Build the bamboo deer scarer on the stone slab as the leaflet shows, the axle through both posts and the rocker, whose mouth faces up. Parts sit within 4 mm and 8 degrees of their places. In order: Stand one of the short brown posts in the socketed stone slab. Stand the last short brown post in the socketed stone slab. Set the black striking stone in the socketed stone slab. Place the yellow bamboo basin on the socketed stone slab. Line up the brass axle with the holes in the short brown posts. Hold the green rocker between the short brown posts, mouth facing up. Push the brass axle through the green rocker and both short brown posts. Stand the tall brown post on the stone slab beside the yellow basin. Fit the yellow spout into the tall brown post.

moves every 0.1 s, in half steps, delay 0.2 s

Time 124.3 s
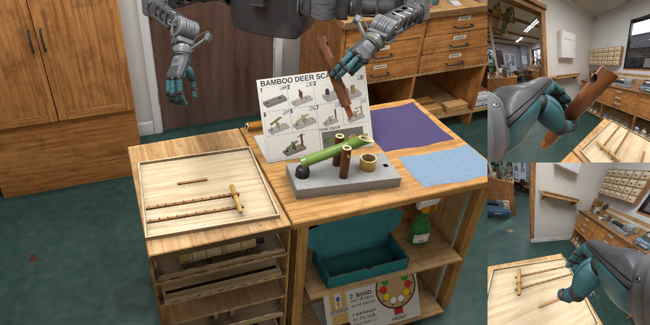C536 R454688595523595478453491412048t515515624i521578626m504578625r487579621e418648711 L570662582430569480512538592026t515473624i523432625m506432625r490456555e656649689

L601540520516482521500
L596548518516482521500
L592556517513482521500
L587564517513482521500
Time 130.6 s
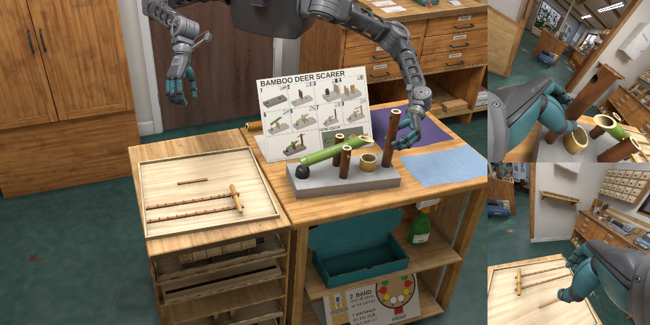C536 R454688595523595478453491412048t515515624i521578626m504578625r487579621e418648711 L622729591415540467464499593026t515473625i524432625m506432625r490456555e649689717

hold
hold
hold
hold
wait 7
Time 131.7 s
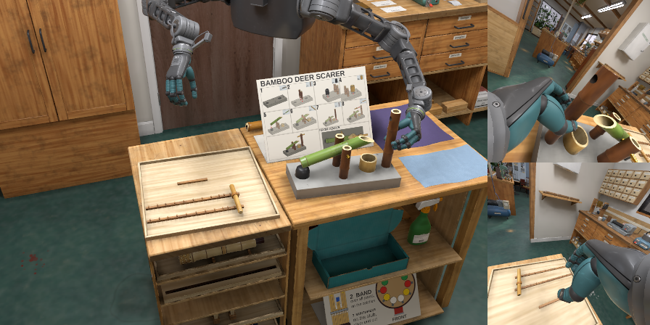C536 R454688595523595478453491412048t515515624i521578626m504578625r487579621e418648711 L622729591415540467464499593026t515473625i523432625m506432625r490456555e649689717

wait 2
Lt502482495i499510498m500508498
Lt501493498i500504499m500503499
Lt500501500i500499500m500499500
Lt500503500i500497500m500497500
Lt500504500i499495500m500495500
Lt500509500i500492500m500491500r500502504
Lt500507500i500495500m500495500r500503506
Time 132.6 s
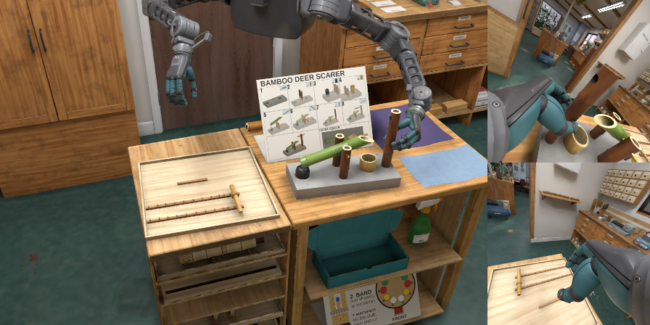C536 R454688595523595478453491412048t515515624i521578626m504578625r487579621e418648711 L623730592415541467464499593031t515476625i523430626m507429626r490456555e649689717

Lt500504500m500498500r500502507
L501498499r500501506
L517492505m500501500r500500505
L533480512
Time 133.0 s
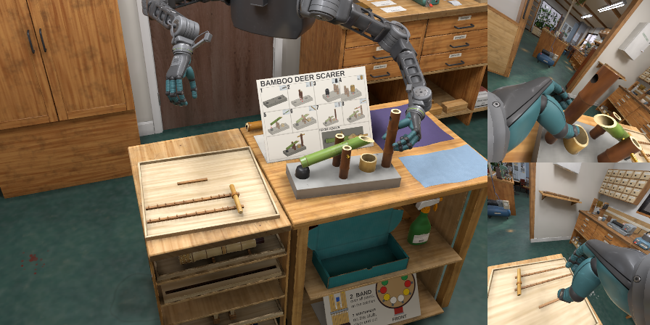C536 R454688595523595478453491412048t515515624i521578626m504578625r487579621e418648711 L622730591415541467464499593044t515483625i523424626m507423626r490459562e649689717

L531456514
L521428507t500499500
L511408503
L504400501
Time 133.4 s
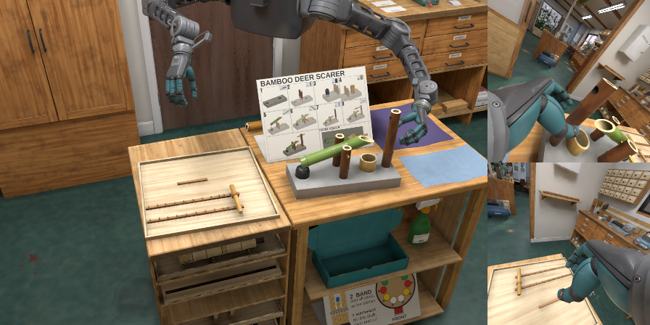C536 R454688595523595478453491412048t515515624i521578626m504578625r487579621e418648711 L628723594415541467464499593044t515483625i523424626m507424626r490459566e650687719

L501400501
L500400500
L499398499
L499400499
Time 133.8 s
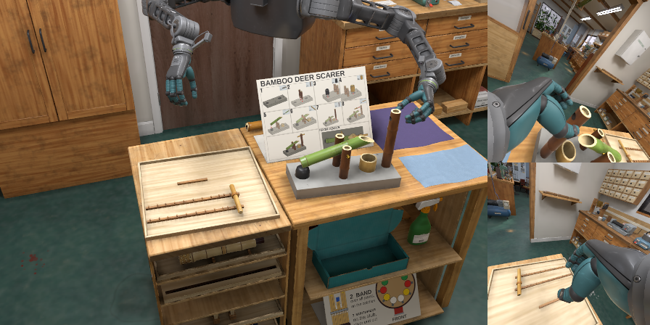C536 R454688595523595478453491412048t515515624i521578626m504578625r487579621e418648711 L629702594415541467464499593043t515482625i523424626m507424626r490459566e654675722

L500410500
L500422500
L500438500
L500454500
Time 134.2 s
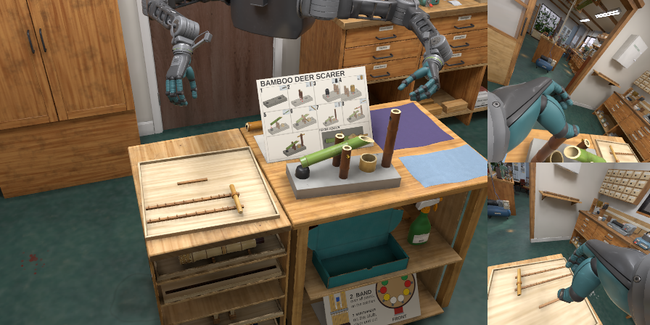C536 R454688595523595478453491412048t515515624i521578626m504578625r487579621e418648711 L629682594415541467464499593043t515482625i523424626m507424626r490459566e656665723

L500474500
hold
hold
hold
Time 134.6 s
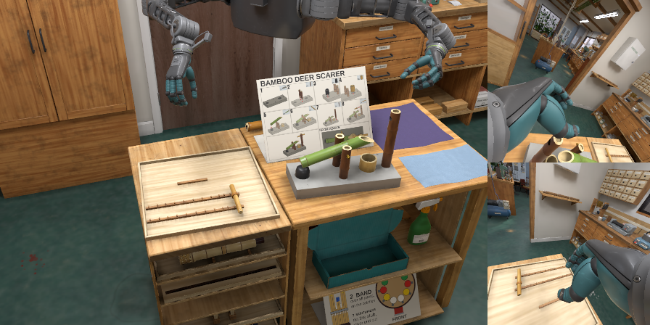C536 R454688595523595478453491412048t515515624i521578626m504578625r487579621e418648711 L629674594415540467464499593043t515482625i523424626m507424626r490459566e657660723

hold
hold
L501502501
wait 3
B503498500
